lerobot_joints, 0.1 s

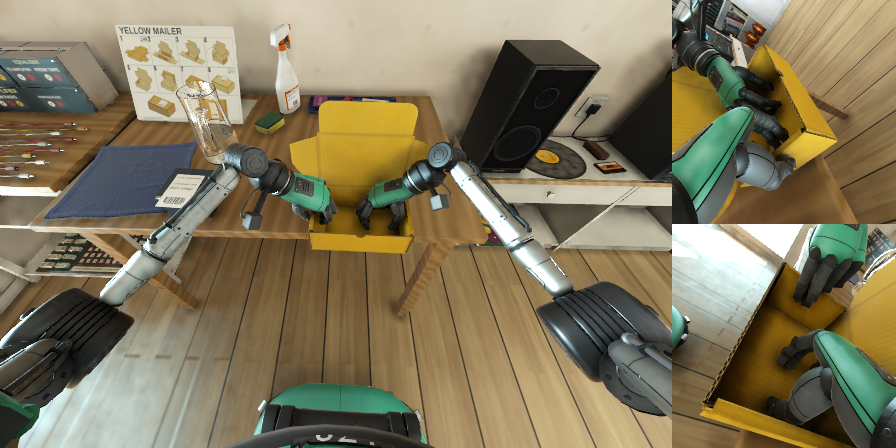R joints 48 22 -36 75 72 -81 -58, 531 -80 767, -7 2 -100, 9 100 1, 44, tips 15 16 124, 24 74 125, 6 76 124, -10 41 62, -22 40 56. L joints 40 29 -35 99 62 -75 -56, 515 78 805, 26 4 -97, -3 100 4, 13, tips 15 -36 123, 23 -65 124, 5 -64 124, -10 -43 56, -22 -42 51. Torso joints 218. Base. Head 3 43. Camera 145 5 1261, 61 4 -79, 5 -100 -1
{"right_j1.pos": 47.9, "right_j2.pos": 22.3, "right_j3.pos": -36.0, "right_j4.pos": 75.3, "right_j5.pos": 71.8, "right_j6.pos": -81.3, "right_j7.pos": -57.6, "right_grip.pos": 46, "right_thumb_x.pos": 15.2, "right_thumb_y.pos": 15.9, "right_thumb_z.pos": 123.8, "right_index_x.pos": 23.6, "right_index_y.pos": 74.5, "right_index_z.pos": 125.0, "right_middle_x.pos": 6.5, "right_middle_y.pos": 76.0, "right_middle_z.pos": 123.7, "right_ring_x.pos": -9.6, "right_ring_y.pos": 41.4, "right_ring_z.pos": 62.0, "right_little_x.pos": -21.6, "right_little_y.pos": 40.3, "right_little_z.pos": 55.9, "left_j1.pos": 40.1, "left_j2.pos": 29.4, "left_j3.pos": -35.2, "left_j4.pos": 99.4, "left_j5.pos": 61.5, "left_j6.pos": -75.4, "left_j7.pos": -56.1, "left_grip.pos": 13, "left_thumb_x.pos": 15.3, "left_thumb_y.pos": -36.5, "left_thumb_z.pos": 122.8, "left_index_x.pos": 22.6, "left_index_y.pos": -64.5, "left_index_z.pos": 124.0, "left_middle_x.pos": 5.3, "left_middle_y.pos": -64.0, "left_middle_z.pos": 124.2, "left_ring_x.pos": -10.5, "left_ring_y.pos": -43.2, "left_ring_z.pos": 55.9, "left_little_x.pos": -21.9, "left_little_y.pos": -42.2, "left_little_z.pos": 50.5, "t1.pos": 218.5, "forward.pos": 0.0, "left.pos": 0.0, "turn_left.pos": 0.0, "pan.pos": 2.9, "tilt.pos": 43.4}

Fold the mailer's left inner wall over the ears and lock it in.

{"right_j1.pos": 47.5, "right_j2.pos": 21.9, "right_j3.pos": -36.3, "right_j4.pos": 73.5, "right_j5.pos": 71.7, "right_j6.pos": -80.8, "right_j7.pos": -58.8, "right_grip.pos": 42, "right_thumb_x.pos": 15.1, "right_thumb_y.pos": 19.9, "right_thumb_z.pos": 123.8, "right_index_x.pos": 23.6, "right_index_y.pos": 74.9, "right_index_z.pos": 125.2, "right_middle_x.pos": 6.4, "right_middle_y.pos": 75.6, "right_middle_z.pos": 125.0, "right_ring_x.pos": -9.7, "right_ring_y.pos": 41.0, "right_ring_z.pos": 61.6, "right_little_x.pos": -21.0, "right_little_y.pos": 40.3, "right_little_z.pos": 55.3, "left_j1.pos": 38.6, "left_j2.pos": 29.9, "left_j3.pos": -32.8, "left_j4.pos": 99.1, "left_j5.pos": 65.0, "left_j6.pos": -73.4, "left_j7.pos": -58.4, "left_grip.pos": 0, "left_thumb_x.pos": 18.7, "left_thumb_y.pos": -70.3, "left_thumb_z.pos": 103.8, "left_index_x.pos": 21.8, "left_index_y.pos": -53.2, "left_index_z.pos": 120.2, "left_middle_x.pos": 5.1, "left_middle_y.pos": -49.3, "left_middle_z.pos": 117.3, "left_ring_x.pos": -10.3, "left_ring_y.pos": -43.0, "left_ring_z.pos": 56.1, "left_little_x.pos": -21.5, "left_little_y.pos": -42.2, "left_little_z.pos": 50.4, "t1.pos": 217.9, "forward.pos": 0.1, "left.pos": 0.0, "turn_left.pos": 0.0, "pan.pos": 2.9, "tilt.pos": 43.4}
